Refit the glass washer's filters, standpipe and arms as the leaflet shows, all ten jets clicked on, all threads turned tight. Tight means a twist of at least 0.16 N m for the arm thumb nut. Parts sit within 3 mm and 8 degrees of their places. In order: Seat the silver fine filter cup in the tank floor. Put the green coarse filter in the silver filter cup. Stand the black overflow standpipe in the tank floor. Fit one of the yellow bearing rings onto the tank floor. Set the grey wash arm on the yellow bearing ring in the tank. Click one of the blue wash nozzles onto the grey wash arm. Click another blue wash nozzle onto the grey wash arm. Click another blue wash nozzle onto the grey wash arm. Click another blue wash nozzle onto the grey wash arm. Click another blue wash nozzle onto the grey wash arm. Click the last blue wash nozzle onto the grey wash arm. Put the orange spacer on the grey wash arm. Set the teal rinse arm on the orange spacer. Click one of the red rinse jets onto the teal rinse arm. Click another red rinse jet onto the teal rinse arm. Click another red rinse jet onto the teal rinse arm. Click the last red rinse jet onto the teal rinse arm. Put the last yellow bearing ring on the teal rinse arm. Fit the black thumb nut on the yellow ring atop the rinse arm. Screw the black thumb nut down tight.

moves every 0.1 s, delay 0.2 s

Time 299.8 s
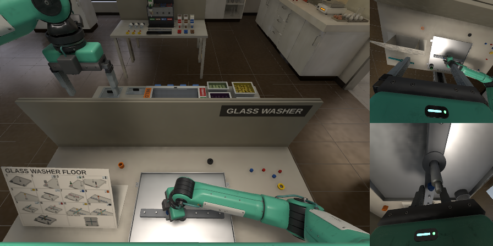C548 R482699298467594490527499404035e590642281 L438574343500600499600500501110e362540296 E500548

R500491499
R501480499500500500505
R505471500
R511466499
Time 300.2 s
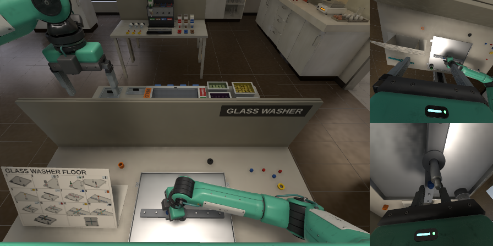C548 R481696298467594490526499404036e590642282 L438574343500600499600500501110e362540296 E500548

R522466497
R534470497
R544478495e540487492
R550487494
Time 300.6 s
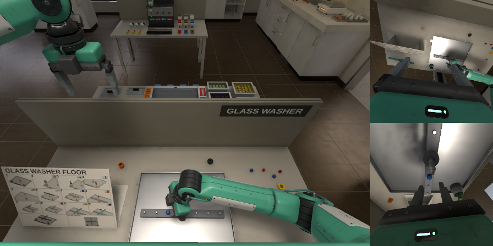C548 R488682298467594491526500404040e596638284 L438575343500600499600500501110e362540296 E500548

R552494491
R552498490
R552502489
R551505488
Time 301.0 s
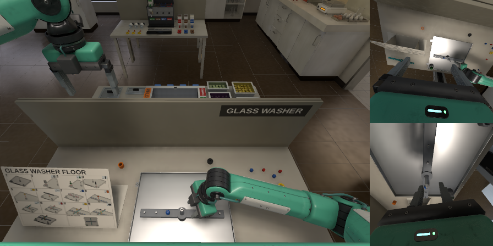C548 R513677295467594491526500404040e621628276 L438574343500600499600500501110e361540296 E500548

R550506486
R550507485
R550509484
R549510483
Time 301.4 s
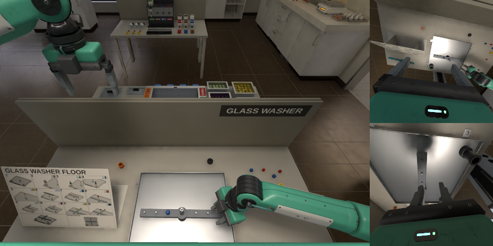C548 R532679291467594490526499404040e635619267 L438574343500600499600500501110e361540296 E500548

R548511483
R548512483
R548513482
R547513481
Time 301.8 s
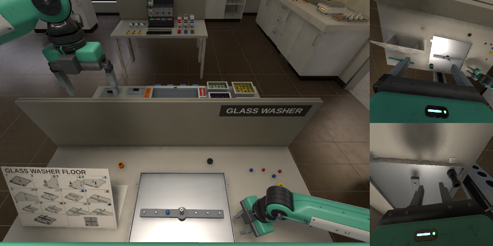C548 R554684284467594490526499404040e650603254 L438574343500600499600500501110e361540296 E500548

R547514481
R547515482
R546516482
R545517481
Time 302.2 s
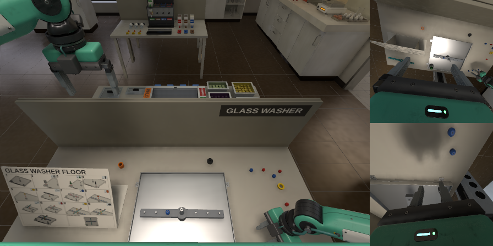C548 R575690276467594490526499404040e659586245 L438574343500600499600500501110e361540296 E500548

R544518481
R541518483
R531516487
R519513491
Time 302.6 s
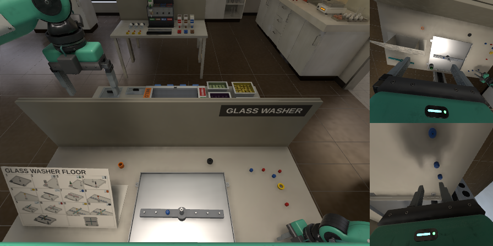C548 R597699268467594490526499404040e662574240 L438574343500600499600500501110e361540296 E500548

R509507495
hold
hold
hold
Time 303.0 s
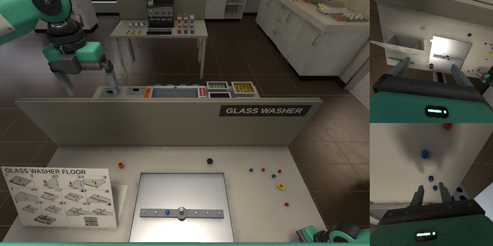C548 R603703266467594490526499404040e662574239 L438574343500600499600500501110e361540296 E500548

hold
hold
R498500499
R497500499
hold
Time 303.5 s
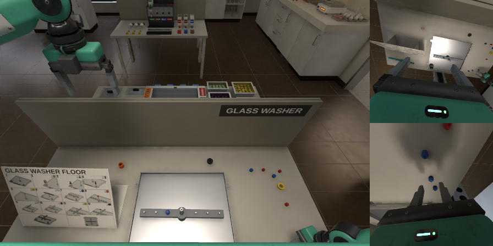C548 R602703265467594490526499404040e662574239 L438574343500600499600500501110e361540296 E500548

hold
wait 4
R497507498
R494515497
R491520497
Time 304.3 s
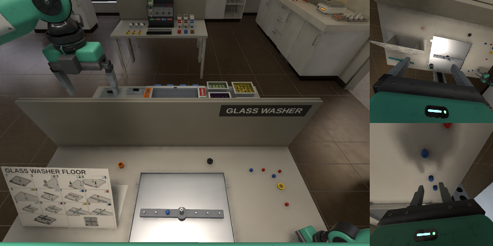C548 R602703265467594490526499404040e661576240 L438574343500600499600500501110e361540296 E500548

R491522497
R492520497
R494515498
R497508498
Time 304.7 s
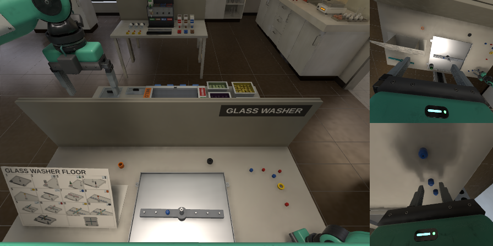C548 R599712264467594490526499404040e660583240 L438574343500600499600500501110e361540296 E500548

hold
R499499499
R499499499500500500460
hold
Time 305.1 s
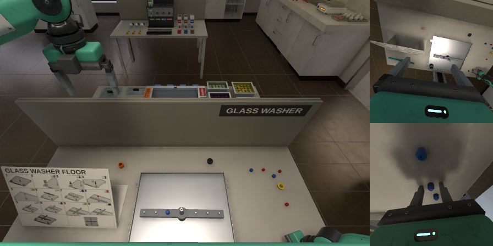C548 R597716264467594490526499404040e659587241 L438574343500600499600500501110e361540296 E500548

hold
hold
hold
hold
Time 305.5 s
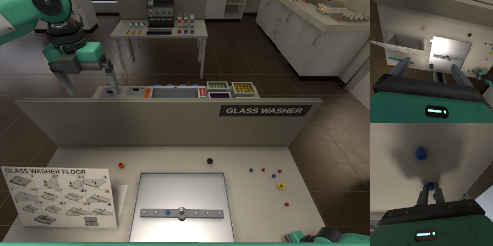C548 R597716264467594490526499404017e659587241 L438574343500600499600500501110e361540296 E500548

R499493500
R498487501
R490484506500496500500
R480483513500492500500
R470481521500489500500
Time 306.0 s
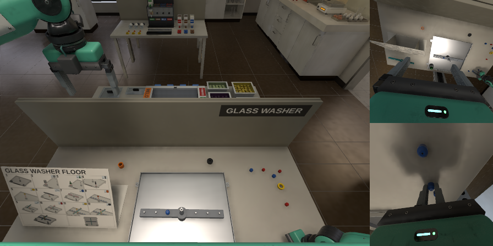C548 R597713265467594490527499404017e659585240 L438574343500600499600500501110e361540296 E500548

R464479525500488500500e494514517
R461479525500487500500
R461478525500487500500
R460478523500487500500
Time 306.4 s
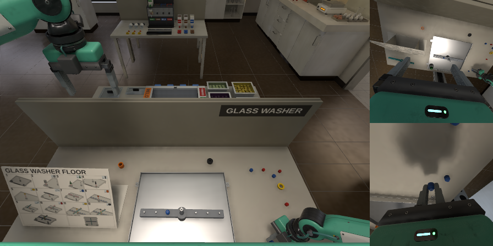C548 R583704274469594484543499410017e658588245 L438574343500600499600500501110e361540296 E500548

R460478522501487500500
R459478520500487500500
R458478518500487500500
R456479517500487500500
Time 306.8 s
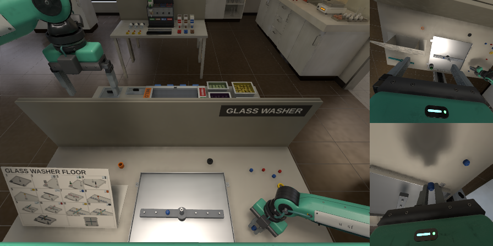C548 R566695285473594479560499420017e653598254 L438574343500600499600500501110e361540296 E500548

R456483517500488500500
R455490516500488500500
R455497515500488500500
R457507514500489500500
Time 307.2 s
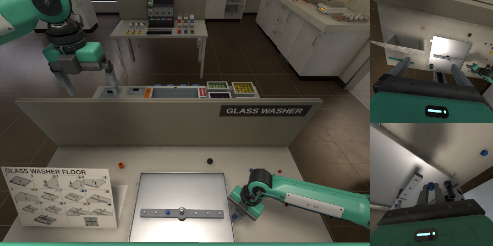C548 R546687293478594474575499434017e642610268 L438574343500600499600500501110e361540296 E500548

R461515514500490500500
R472517510501492501500
R483515506501494501500
R493509502
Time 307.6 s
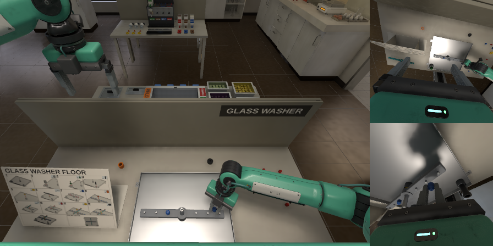C548 R529691299482594470585499447017e625621281 L438574343500600499600500501110e361540296 E500548

hold
hold
hold
hold
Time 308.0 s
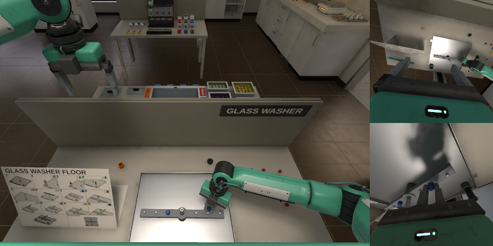C548 R525695300483594470587500450017e620624284 L438574343500600499600500501110e361540296 E500548

hold
R501500499
R502500499
hold
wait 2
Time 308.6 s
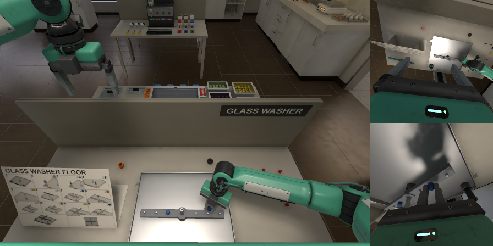C548 R526695300483594470587500450017e620624284 L438574343500600499600500501110e361540296 E500548

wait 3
R497500493
R495502488
R496506491
R499509496
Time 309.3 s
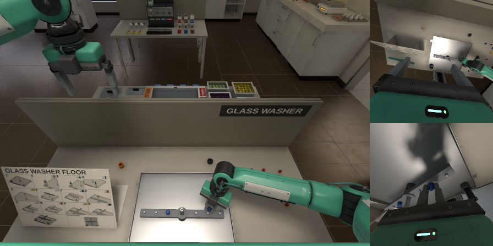C548 R525695299483594470587500450017e620624284 L438574343500600499600500501110e361540296 E500548

R501510499500500501500
R501509499500500503500
R501509499500500504500
R501511499501500504500
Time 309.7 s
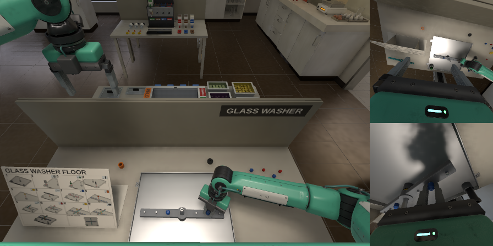C548 R524698297482594470587500450017e619626283 L438574343500600499600500501110e361540296 E500548

R500515498501500504500
R500520497500500503500
R500517497
R500514497
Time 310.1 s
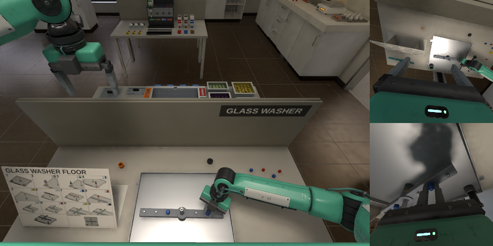C548 R524701298476592470587506451017e621626281 L438574343500600499600500501110e361540296 E500548

R501507498500500498500
R501499498500500496500
R500495498500500494500
R500494498500500493500
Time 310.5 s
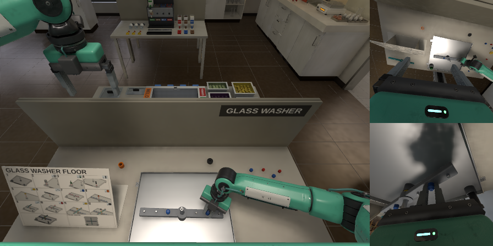C548 R524701298475592469587507451017e621626281 L438575343500600499600500501110e361540297 E500548

R500492498500500493500
R500492499501500493500
R500495499
hold
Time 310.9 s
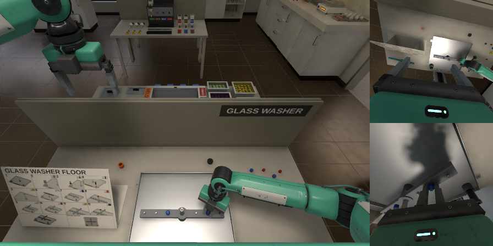C548 R524698297486594470587497451017e617626284 L438574343500600499600500500110e361540296 E500548

hold
hold
R501501499500500501500
R501502500500500503500
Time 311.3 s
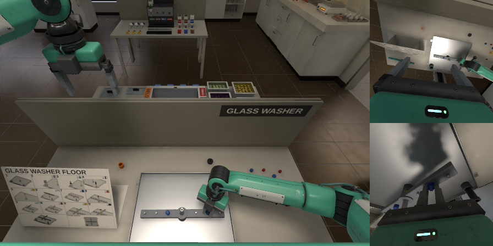C548 R524698297488595470587496451017e617626284 L438574343500600499600500501110e361540296 E500548

R501503500500499503500
R501503500500499503519
hold
hold
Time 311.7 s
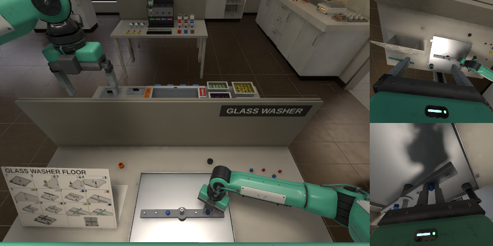C548 R524699298485594470587498451017e618626284 L438574343500600499600500501110e361540296 E500548

hold
hold
hold
hold
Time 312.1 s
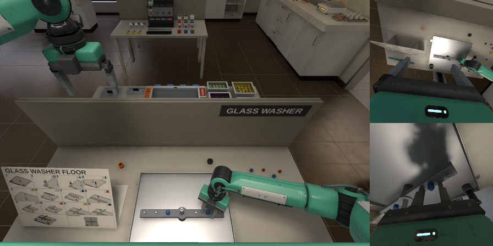C548 R524699298484594470587500452036e619626283 L438574343500600499600500501110e361540296 E500548

R501490499
R503481500500500500504
R514478507
R527478514
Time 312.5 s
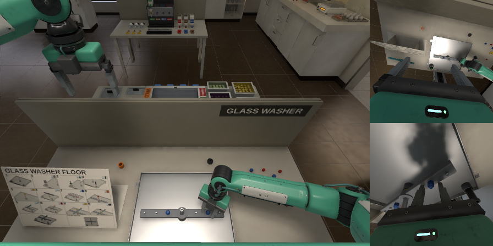C548 R524696298484594470587500451036e619625283 L438574343500600499600500501110e361540296 E500548

R536480518
R541483520
R544487522
R544491523
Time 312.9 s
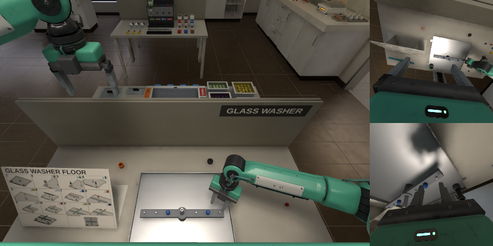C548 R537687304484594470587500452040e627618283 L438574343500600499600500501110e361540296 E500548

R544495524
R544499523
R545503523
R545505523
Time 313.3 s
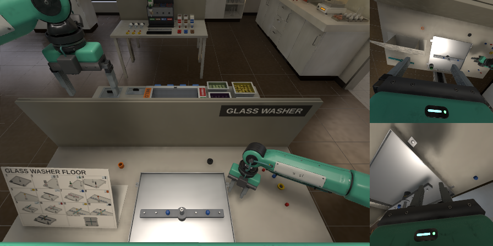C548 R556684315484594469587500452040e637608280 L438574343500600499600500501110e361540296 E500548

R544507523
R543509523
R543510522
R543511522
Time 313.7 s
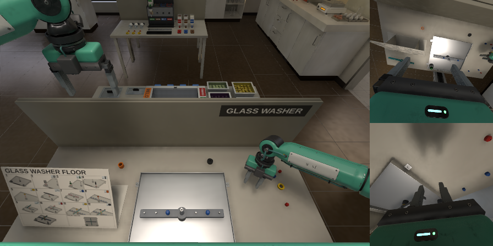C548 R576687326483594469587500452040e642602277 L438574343500600499600500501110e361540296 E500548

R543511523500501500500
R542512523
R542512522
R542512522501500499500
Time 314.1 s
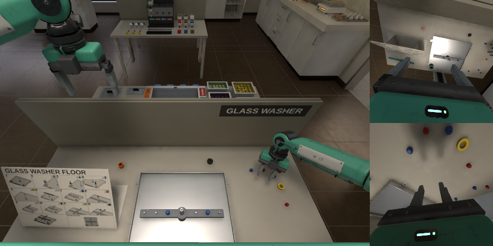C548 R595693337483593469587500451040e642601278 L438574343500600499600500501110e361540296 E500548

R540513522
R537515519
R527514514
R516512508
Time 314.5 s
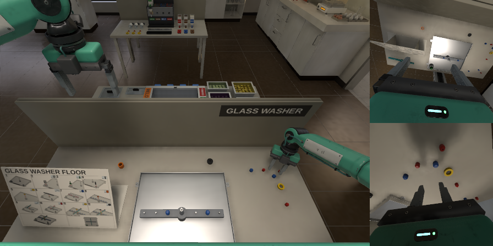C548 R613699347483594469587500451040e639603282 L438574343500600499600500501110e361540296 E500548

R507506503
R502501500
hold
hold
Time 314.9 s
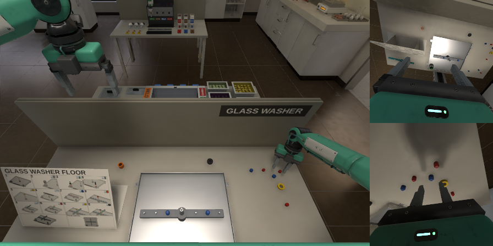C548 R620703350483594469587500451040e635605286 L438574343500600499600500501110e361540295 E500548

hold
hold
R499499499
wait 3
R499499499
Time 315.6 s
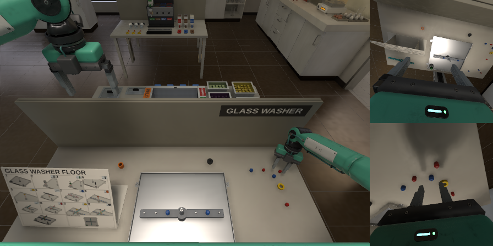C548 R620703350483594469587500451040e635605286 L438574343500600499600500501110e361540295 E500548

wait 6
R499507496
R498515494
R497521492
R497522492
